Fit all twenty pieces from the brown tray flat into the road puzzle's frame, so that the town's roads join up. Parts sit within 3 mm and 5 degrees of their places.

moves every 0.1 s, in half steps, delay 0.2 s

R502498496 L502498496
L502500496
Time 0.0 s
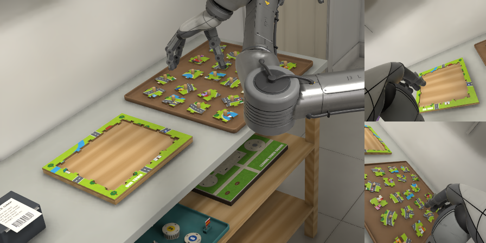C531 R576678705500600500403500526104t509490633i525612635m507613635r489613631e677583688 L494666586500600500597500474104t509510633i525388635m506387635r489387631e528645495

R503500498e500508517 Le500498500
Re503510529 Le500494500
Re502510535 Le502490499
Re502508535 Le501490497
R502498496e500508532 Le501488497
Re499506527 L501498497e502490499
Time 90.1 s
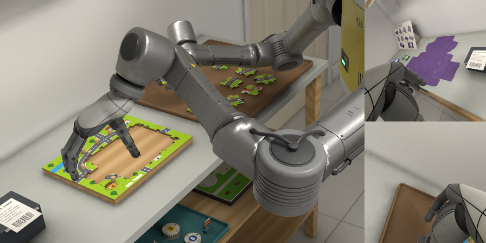C531 R465730682499600501444499583014t516529622i518572624m507547580r489544571e562708679 L446666489501600500594499535104t509510633i525388635m506387635r489387631e527641433

R554498589502510499500
R554498589502510499500e548480530
R552500586500510500500e545480527
R546506573500510500500
R535512554500508500500
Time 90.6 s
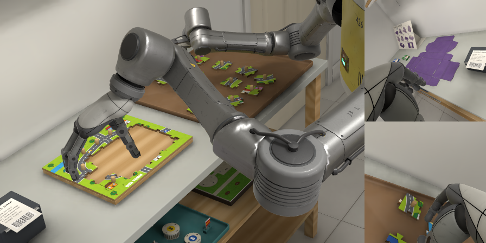C531 R479730706500600500452500587014t516529622i518572624m507547580r489543571e578704687 L446666489501600500594499535104t509510633i525388635m506387635r489387631e527641433

R522518531502506499500
R509518513
R504512502
hold
hold
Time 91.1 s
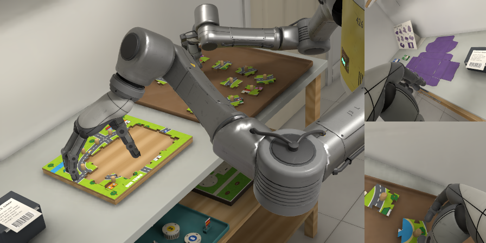C531 R486734720500600500457500590014t516529622i518572624m507547580r489544571e585703690 L446666489501600500594499535104t509510633i525388635m506387635r489387631e527641433

hold
hold
hold
R499496496
hold
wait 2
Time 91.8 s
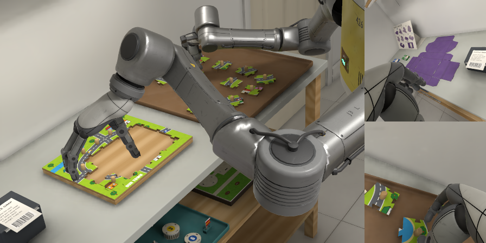C531 R486735719500600500457500590014t516529622i518572624m507547580r489544571e585703689 L446666489501600500594499535104t509510633i525388635m506387635r489387631e527641433

R502508496t500503500i500497500
R502518496t501505500i501495500
R503518498i501495500
R503512498t501505500i501495500
R503506498t501505500i501495500
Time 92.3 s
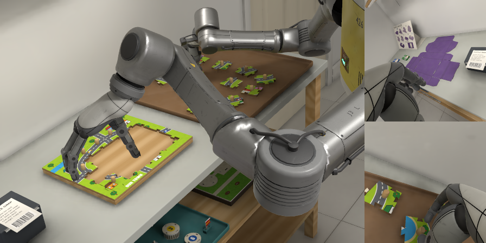C531 R486737719500600500457500590010t517532622i518570624m507547580r489544571e585704689 L446666489501600500594499535104t509510633i525388635m506387635r489387631e527641433

R502500499i500495500
Rt501504500i500495500
Rt500501500i500499500
Rt500503499i500497498m500500499r500500498
R502494499m500500497r500500497
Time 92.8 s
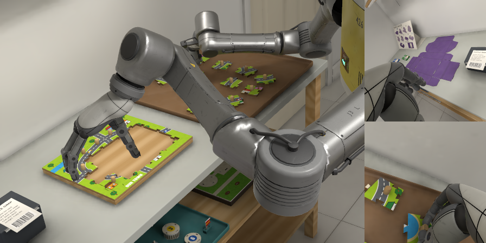C531 R486739719500600500457500590001t518538622i519563625m507547580r489544571e585705688 L446666489501600500594499535104t509510633i525388635m506387635r489387631e527641433

R502484499500494500500t500504499i500496498m500500496r500500497
R501470497500488500500r500500497
R498458489501480502500m500500497r500501497
R490452475501472502500t500503499e506474523
R472464446498468501500e489480515
R456480419497468499500
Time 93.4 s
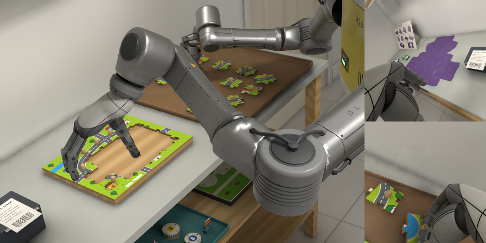C531 R486734718500600501449500586000t518538622i519563624m507547575r489544567e586702690 L446666489501600500594499535104t509510633i525388635m506387635r489387631e527641433

R448490404500468500500
R447494403500468500500
R447496403498470501500
R447496403498470501500
R447496403498468501500
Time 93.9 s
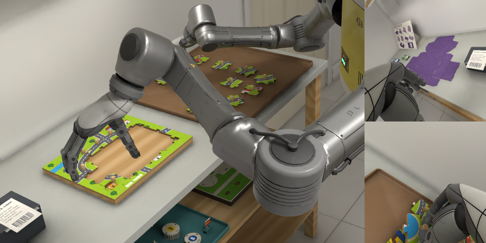C531 R474729697500600501426500567000t518538622i519563624m507547574r489545566e579701691 L446666489501600500594499535104t509510633i525388635m506387635r489387631e527641433

R447496403499468503500e444502483
R447498403499468503500
R447498403498468501500
R447498403498468501500
R447496403498470501500
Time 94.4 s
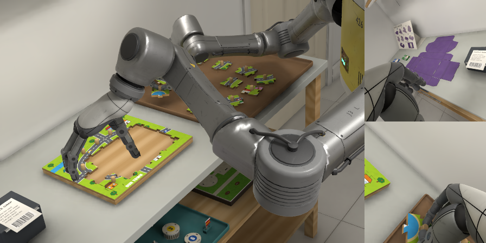C531 R459728671499600501410499543000t518538622i519563624m507547574r489545566e565702686 L446666489501600500594499535104t509510633i525388635m506387635r489387631e527641433

R447496403498470501500
R447496403498468501500
R450498403498468501500
R447498403499468503500
R447498403499470503500
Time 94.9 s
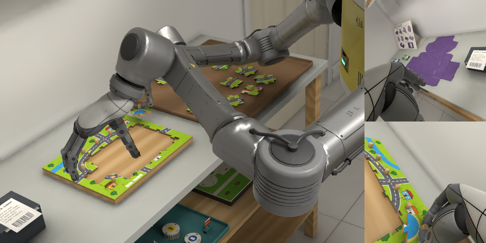C531 R444728644499600500401499514000t518538622i519563624m507547574r489545566e547702677 L446666489501600500594499535104t509510633i525388635m506387635r489387631e527641433

R447496403498470501500
R447498403498468501500
R447498403498468501500
R450498406498470501500
R452502409499470503500
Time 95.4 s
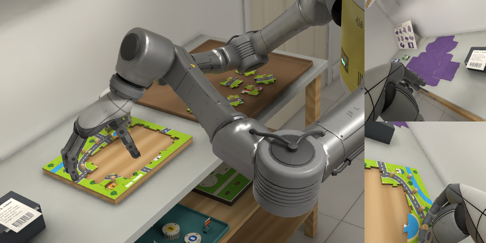C531 R429728618499600500401499484000t518538622i519563624m507547574r489545566e530699664 L446666489501600500594499535104t509510633i525388635m506387635r489387631e527641433

R463510433498472504500t499503499m500500499
R479518459497476502500t499503499
R493522483498486501500t499503499
R501518497498492501500t499503499
R501510502t499503499
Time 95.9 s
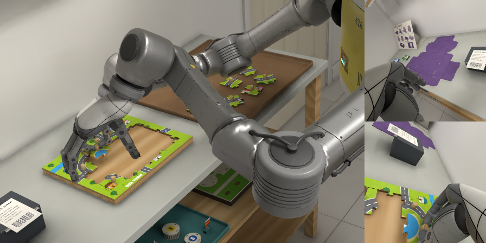C531 R418731597499600500409499458000t518538622i519563624m507547574r489545566e517694651 L446666488501600500594499535104t509510633i525388635m506387635r489387631e527641433

R501502502t499503499
Rt499503499i501497499
R503498501t499503499
Rt499503499
Rt499503499
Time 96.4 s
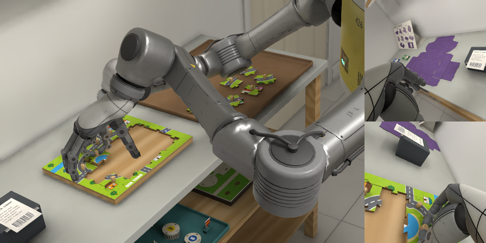C531 R417734597499600499411498455000t518538622i519563624m507547573r489545566e518695651 L446666489501600500594499535104t509510633i525388635m506387635r489387631e528641433

Rt499503499
Rt499503499
Rt499503499
R504498502t499503499
Rt499503499
Rt499503499
Rt499503499
Rt499503499
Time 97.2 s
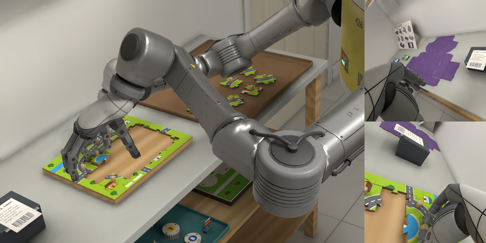C531 R418734597498600499411498455000t518538622i519563624m507547573r489545566e518695651 L446666489501600500594499535104t509510633i525388635m506387635r489387631e527641433

R501500502503502501500t499503499
R500502500503506501500t499503499
R502502499503508501500t499503499
Rt499503499
R503502501t499503499
R501506502t499503499
R501506502t499503499
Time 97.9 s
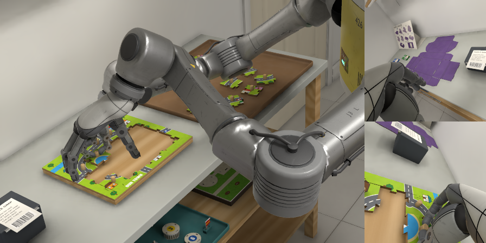C531 R417735597498600501409499459000t518538622i519563624m507547573r489545566e518696650 L446666489501600500594499535104t509510633i525388635m506387635r489387631e527641433

R503502501t499503499i500497499
Rt499503499
Rt499503499
Rt499503499
R501500502t499502499i500498499
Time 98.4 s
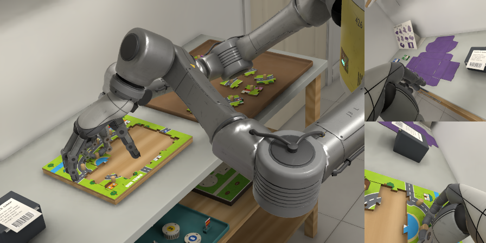C531 R417736597498600501409499459000t518538622i519563624m507547573r489545566e518696649 L446666489501600500594499535104t509510633i525388635m506387635r489387631e527641433

R501502502t500501500i501500500
R502502499500498500500t500499500i500501500
R502502499
Rt500498500i500501500
Ri500502500
R503488501t499495500i499505500
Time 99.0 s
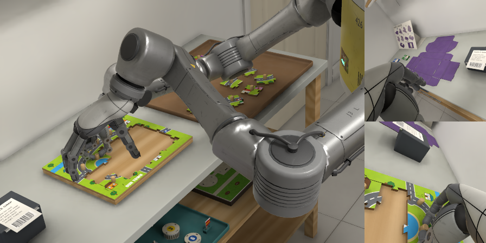C531 R417737597498600501409499458002t517537622i519564624m507547573r489545566e518696649 L446666489501600500594499535104t509510633i525388635m506387635r489387631e527641433

R504472502t499493500i499508500m500500503r500499503
R513464515500502500500m500500505r500499504
R527466539500504500500m500500505r500499504e513492540
R542478564499504498500i500500499e531498559
R555490583499504498500m499500502r500500502e547502572
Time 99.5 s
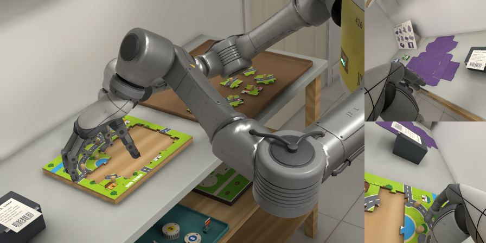C531 R418732599498600501409499459013t516530622i518572624m507547576r489544568e518695651 L446666489501600500594499535104t509510633i525388635m506387635r489387631e527641433

R562496593499504498500
R563498595499504498500m500500501
R563500595499504498500
R563500595499504498500
R563500595501504497500
